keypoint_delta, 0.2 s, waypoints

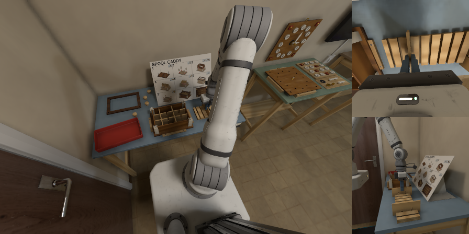R 210 682 543, 0 100 -1, 97 0 25, 4. Base. Camera 738, 0 83 56, 100 0 0

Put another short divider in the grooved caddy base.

R500491500504500501496500499
